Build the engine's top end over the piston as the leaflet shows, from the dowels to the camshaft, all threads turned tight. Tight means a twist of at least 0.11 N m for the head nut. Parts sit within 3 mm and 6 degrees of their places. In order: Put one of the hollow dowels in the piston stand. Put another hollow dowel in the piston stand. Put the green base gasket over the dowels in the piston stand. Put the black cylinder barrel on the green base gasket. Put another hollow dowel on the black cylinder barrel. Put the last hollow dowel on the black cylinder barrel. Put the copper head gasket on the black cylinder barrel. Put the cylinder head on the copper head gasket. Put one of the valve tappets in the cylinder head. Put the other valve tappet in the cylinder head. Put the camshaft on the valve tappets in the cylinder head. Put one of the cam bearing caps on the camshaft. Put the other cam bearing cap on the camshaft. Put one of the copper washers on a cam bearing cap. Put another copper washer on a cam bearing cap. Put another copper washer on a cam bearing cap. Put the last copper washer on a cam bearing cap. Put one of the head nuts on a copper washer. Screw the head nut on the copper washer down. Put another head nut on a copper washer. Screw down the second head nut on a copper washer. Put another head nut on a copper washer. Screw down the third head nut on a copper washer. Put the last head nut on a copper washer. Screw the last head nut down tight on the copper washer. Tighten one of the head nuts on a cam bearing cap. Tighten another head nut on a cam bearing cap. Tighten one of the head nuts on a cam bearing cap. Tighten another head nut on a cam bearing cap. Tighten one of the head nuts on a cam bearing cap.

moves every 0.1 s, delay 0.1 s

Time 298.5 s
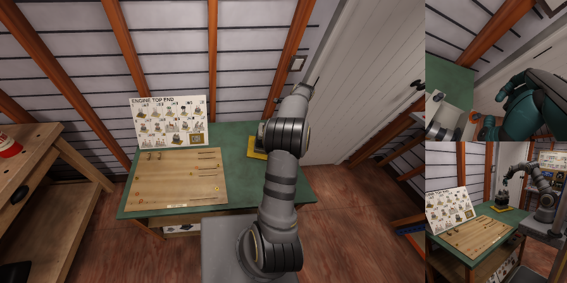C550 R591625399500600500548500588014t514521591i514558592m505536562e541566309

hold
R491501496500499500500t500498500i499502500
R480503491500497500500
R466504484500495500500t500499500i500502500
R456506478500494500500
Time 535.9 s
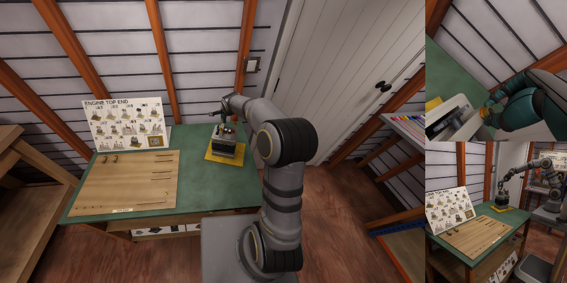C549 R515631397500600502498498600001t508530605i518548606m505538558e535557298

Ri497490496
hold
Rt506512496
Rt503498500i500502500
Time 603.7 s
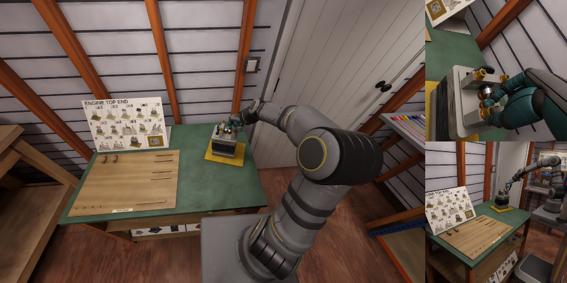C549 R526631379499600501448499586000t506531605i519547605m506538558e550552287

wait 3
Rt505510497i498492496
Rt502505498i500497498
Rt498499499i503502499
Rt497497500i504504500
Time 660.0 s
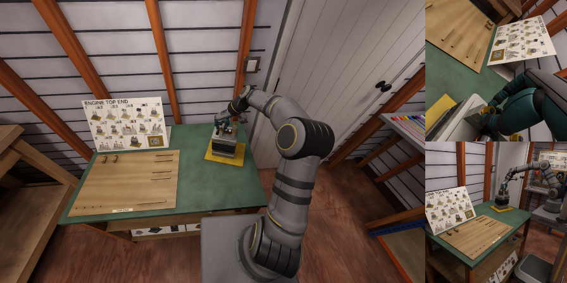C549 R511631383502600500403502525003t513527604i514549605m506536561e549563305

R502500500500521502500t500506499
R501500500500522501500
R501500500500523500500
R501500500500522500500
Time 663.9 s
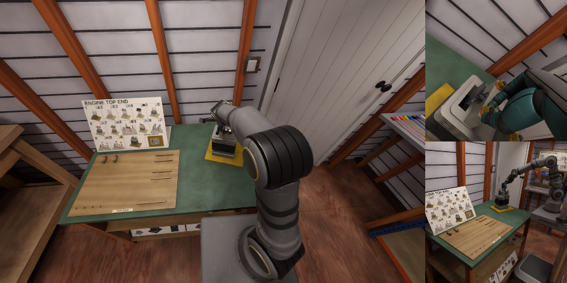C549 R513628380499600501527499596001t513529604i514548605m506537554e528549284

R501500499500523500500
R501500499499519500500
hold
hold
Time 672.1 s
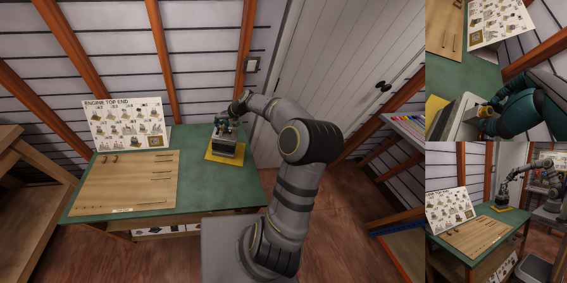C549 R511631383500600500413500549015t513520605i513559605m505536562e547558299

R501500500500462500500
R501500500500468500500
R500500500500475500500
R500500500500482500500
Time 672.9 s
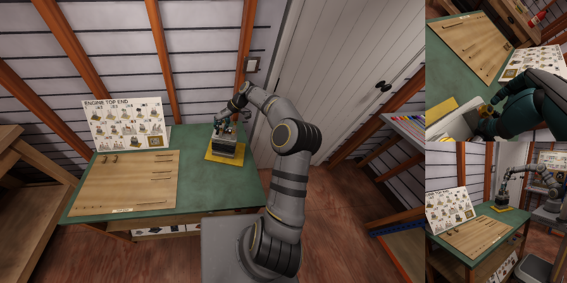C549 R511631383500600501400500494015t513520605i513559605m505536562e550570312

hold
hold
R500500500
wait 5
R501500498499500500500
R501500497t500503500i500498500
Rt500506500i500495500
hold
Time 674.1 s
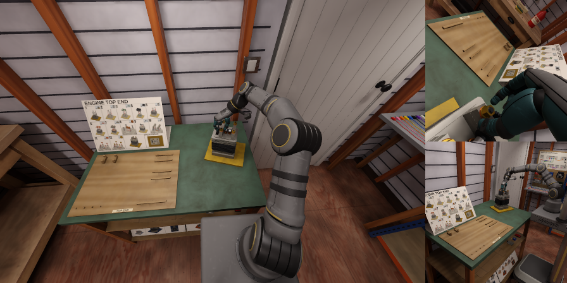C549 R511632383500600500400500494014t513520605i513558605m505536562e550570312

Rt500505500i500495500
Rt500505500i500495500
Rt500505500i500495500
Rt500500499i501495500
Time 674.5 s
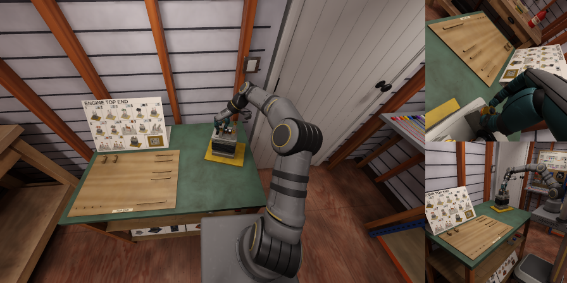C549 R511632383500600500400500494006t513526605i513552605m505536562e550570312

Rt500503499i500498499
Rt501509497i501493497m500500499
R501500500500507501500i501494498m500500498
R501500500500514501500
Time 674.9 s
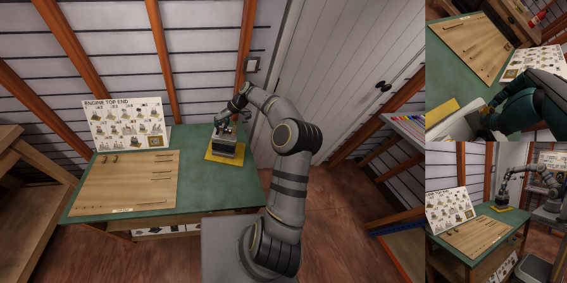C549 R511632383500600500400500494003t513527604i513549605m505537562e550570312

R501500500500520500500t501510497i501493498m500500498
R500500500500522500500t501511497i501492497m500500498
R501500500500522500500t502512497i501491497
R501500500500522500500
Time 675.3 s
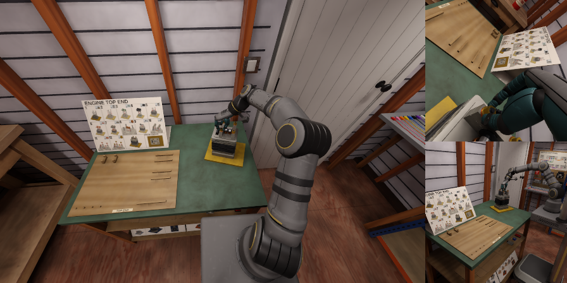C549 R511632383500600500402500518002t512528604i513549605m505537559e550566308

R501500500500522500500t503514496i502489496m500500498
R500500500500522500500
R501500500500522500500t504515495i502487495
R501500501500522500500t504516494i502486494m500500499
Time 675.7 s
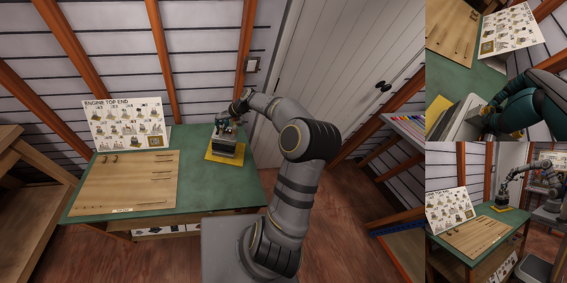C549 R511632383500600500410500543002t511529604i514549605m505537558e549561302

R501500501500522500500t505517494i502485494
R501500501500522500500t506518493i503484493m500500499
R501500500500522500500
R501499500500521500500t506520492i503482492m500500499
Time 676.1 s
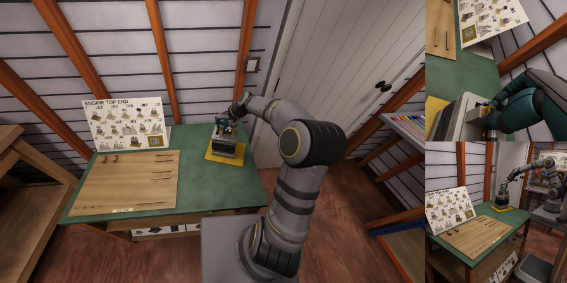C549 R511632383500600500424500565001t511529604i513549605m505537557e546557297

R501499500500515500500
Rt505521491i501480490m500500499
Rt507522491i497480490m500500499
Rt509523490i497479489
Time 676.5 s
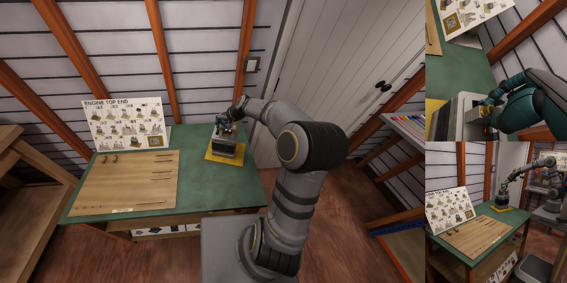C549 R511631383499600500436500577000t509530604i519547605m505537556e543554293

Rt511525489m500500499
Rt510526487
Rt509527487m500501499
Rt509528486i504476488
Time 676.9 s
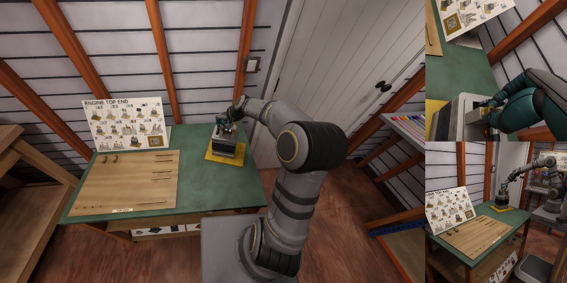C549 R511631383500600500436500577001t512529604i514548605m505537555e543554293

Rt508529486i505475487m500500499
Rt508530485i505474486m500500499
hold
hold
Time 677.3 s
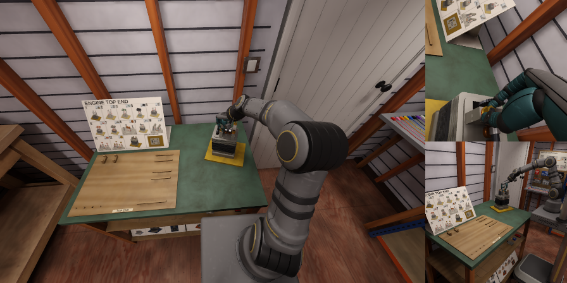C549 R511631383500600500436500577001t513529604i513548605m505538554e543554293

R501500500500507500500
R501500500500513500500
R501500500500518500500
R501500500500519500500
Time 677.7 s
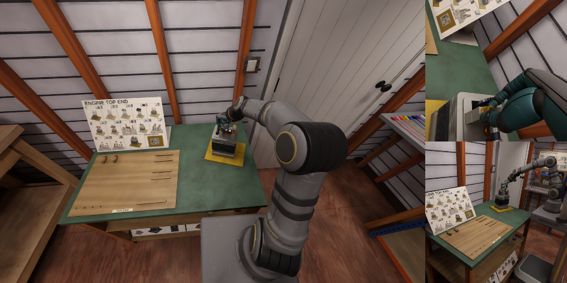C549 R511631383499600500443500582001t515530604i513549605m505538553e542554293

R501500500500519500500
R501500500500519500500
R501500500500519500500
R501500499500519500500
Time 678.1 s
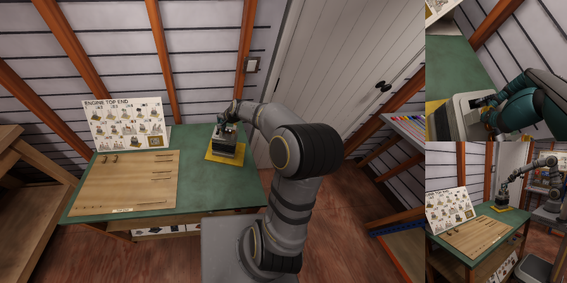C549 R511631383499600500463500593001t514530604i513549605m505538553e538552290

R501500500500519500500
R501500500500520500500
R501500500500520500500
R501500500500519500500
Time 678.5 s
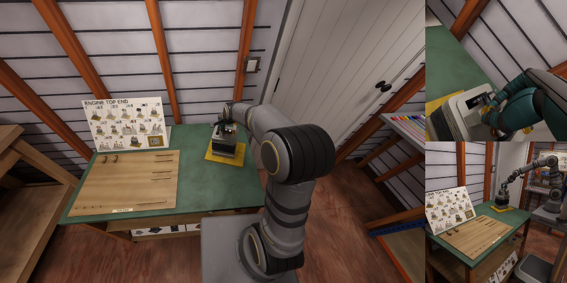C549 R511631383499600500485500599001t512530604i514549605m505538553e534552288

R501500500500513500500
hold
hold
hold
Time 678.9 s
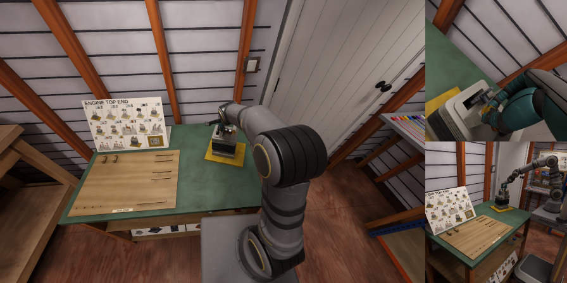C549 R513628380499600501499499600001t512530604i514549605m505538553e532549285

hold
hold
hold
hold
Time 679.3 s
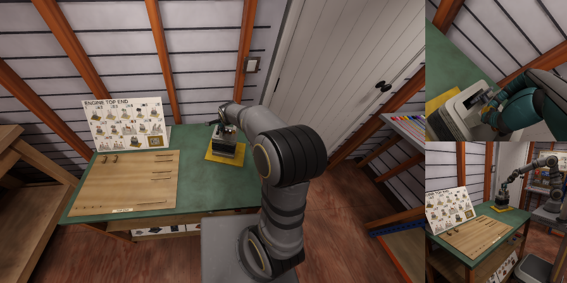C549 R511631383500600500500500600001t513530604i513549605m505538553e530552287

hold
hold
R501500500499507500500
R501500499499513500500
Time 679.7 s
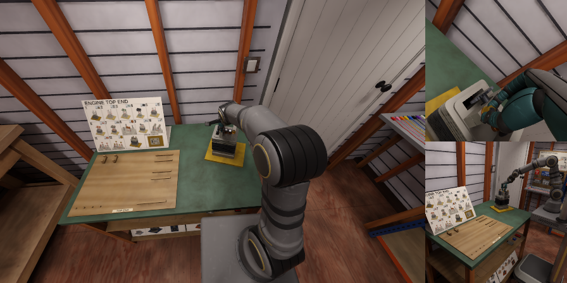C549 R512631383500600500500500600001t513530604i513549605m505538553e530552287

R501500499500518500500
R501500499500520500500
R501500499500520500500
R501500500500521500500
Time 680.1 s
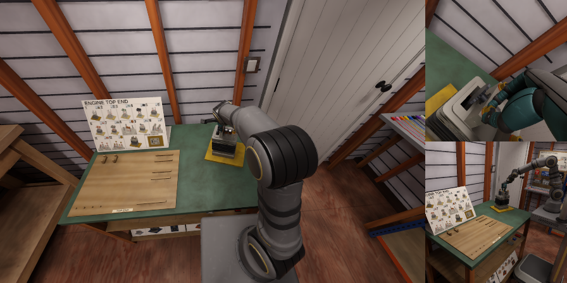C549 R511631383499600500520500598001t512530604i514549605m505538553e527552287

R502500499500521500500
R502500499500521500500
R502500499500520500500
R502500499500519500500
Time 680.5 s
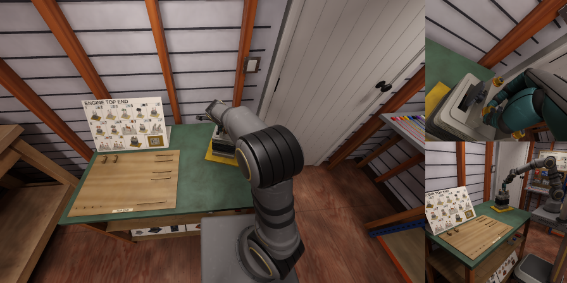C549 R513628380499600500542500591000t510530604i514549605m505538553e525550285

R502500499500514500500
Rt513529485m500500499
hold
hold
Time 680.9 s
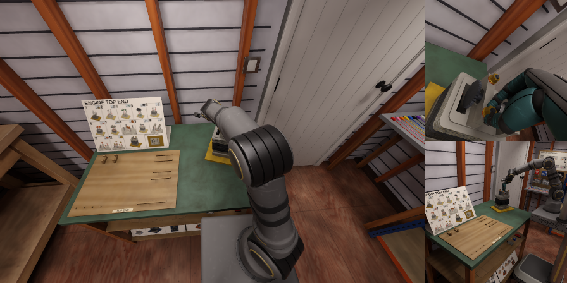C549 R513628380499600501555500584000t509530604i514549605m505538553e522552287

hold
Rt515529484
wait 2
Rt508516494i502486494
Rt499500500i500499500
Rt500499500i500501500
Rt500499500i499502500
Rt501498500i499502500
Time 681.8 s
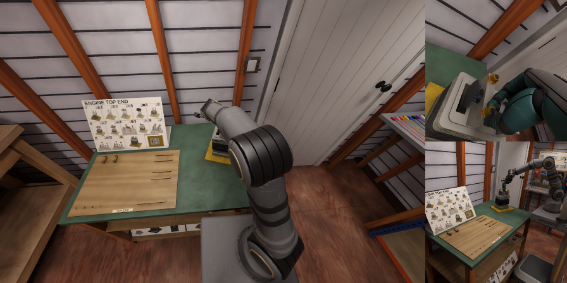C549 R513628380500600501555500583003t508528604i514550605m505538552e522552287

Rt501498500i500502500
Rt502491500i499508500m500499504
Rt503493500i499509499m500500505
Rt503495500i499506499m500500506
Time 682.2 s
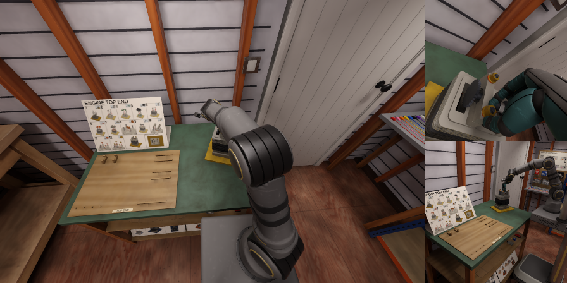C549 R512632382500600501556500583008t509525604i514554605m505537553e520555289

Ri499501500m500500505
Rm500500504
Rm500500502
Rt501500500i500499500m500500502
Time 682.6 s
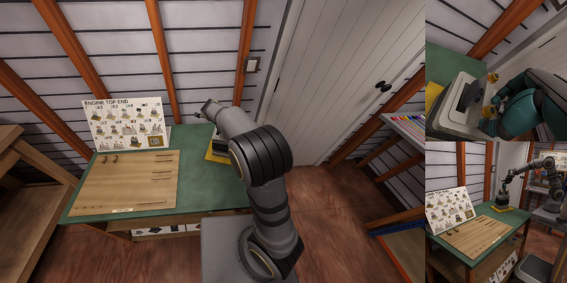C549 R512632382499600501556500583015t512520604i512560605m505537560e520555289

hold
hold
Rm500500501
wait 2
R501490500
R501481501499498500500
R504477503497491501500
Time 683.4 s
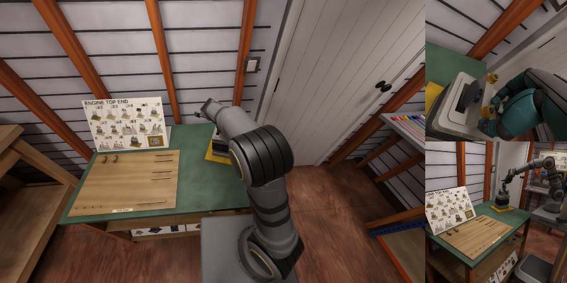C549 R512630382500600500556500583015t513520604i513559605m505537562e520555289

R507481505493481503500
R511488508489472505500
R512493509486465505500
R513496510488461503500
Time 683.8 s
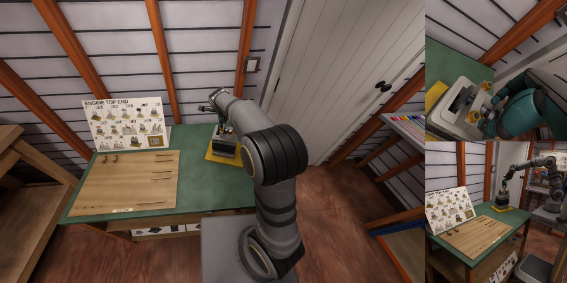C549 R514624384497600491535510593015t513520604i513559605m505537562e525553289

R513498510491459502500
R513500509496458501500
R513500509499458500500
R513500508503457501500
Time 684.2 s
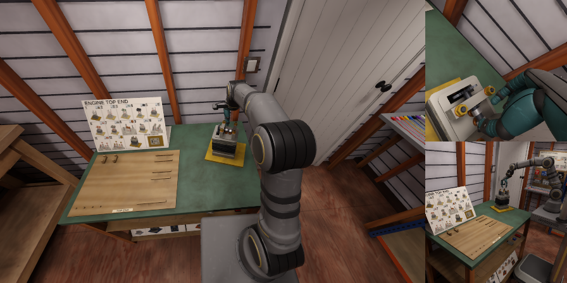C549 R518624387502598480488520597015t513520604i513559605m505537562e531555294

R513500508505457502500
R513500507506458503500
R514500507506458504500
R514500507506458505500
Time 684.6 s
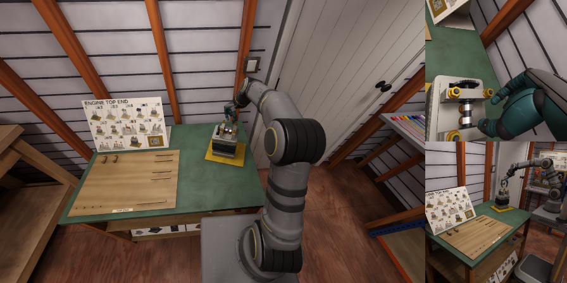C549 R522624389508599488441514580015t513520604i513559605m505537562e539557299

R514500508506458506500
R514501508505460507500
R513502507503462507500
R512505506502468505500
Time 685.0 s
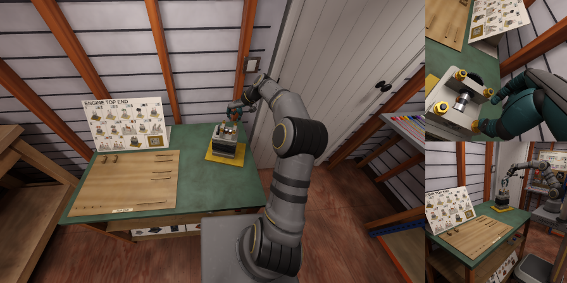C549 R527624392504600498409505542015t513520604i513559605m505537562e547564306

R509509505501475503500
R505513503501485502500
R502516501
R501516500
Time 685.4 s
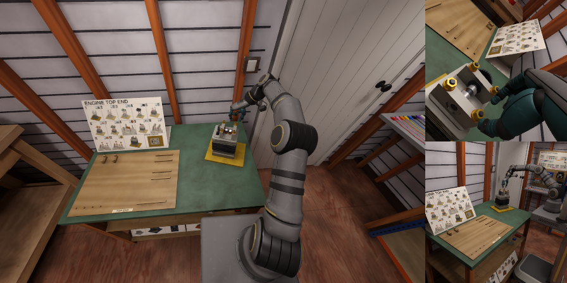C549 R530627394500600501401500515015t513520604i513559605m505537562e551574315

R500514499
R500509500
R500504500
hold
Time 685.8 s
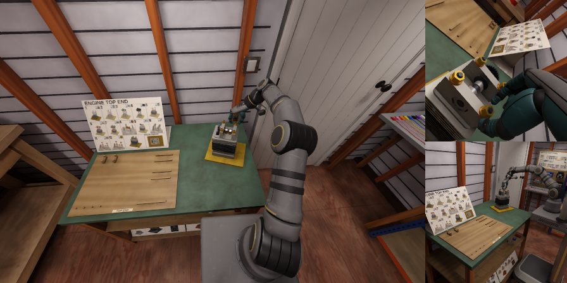C549 R530631394500600501401500515015t513520604i513559605m505537562e552575315

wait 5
R501499499499500499500
R501499498t500502500i500497500
Rt500504500i500495500
hold
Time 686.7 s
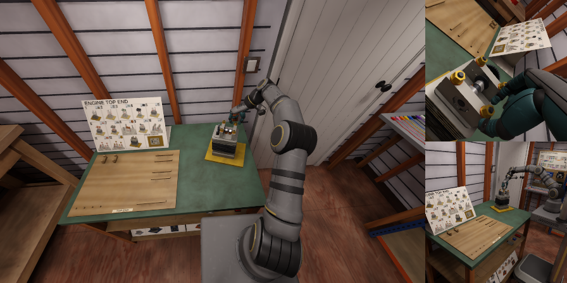C549 R530631394501600500401501515015t513521604i513559605m505537562e551575315

Rt500503500i500495500
Rt500503500i500495500
Ri501495500
Rt500503500i501495500
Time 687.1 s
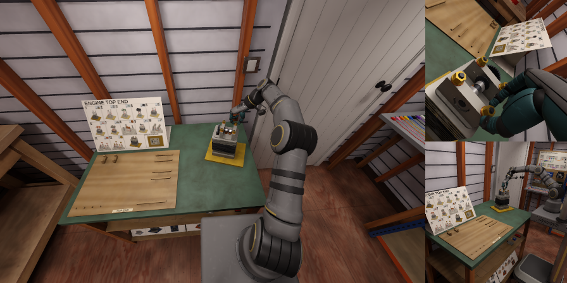C549 R530631393501600500401501515008t513525604i513553605m505537562e551575315

Rt500503501i500499500
Rt500503499i500494498
Rt502515495i503483493m500500498
Rt503525489i505474487m500500497
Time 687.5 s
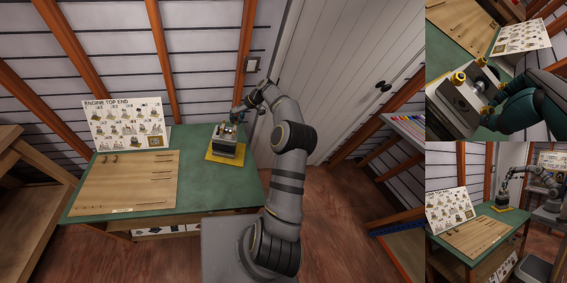C549 R530631393501600500401501515005t513526605i513551606m505537562e551575315

R501500500t504528487i506472485
R501500500500502500500i505472485m500500497
R501500500500507500500i505474486
R501500500500514500500m500500497
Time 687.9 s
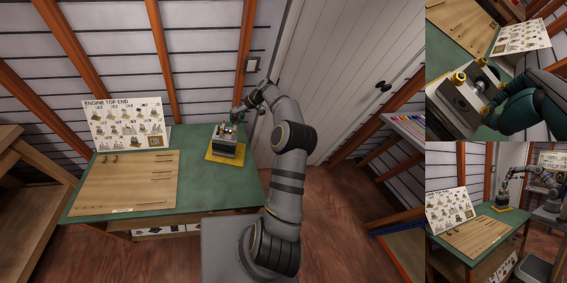C549 R530631393501600500401501515001t512529604i514547604m505537559e551575315

R501500500500519500500t505527487
R501500500500521500500
R502500500500521500500m500500498
R502500500500520500500
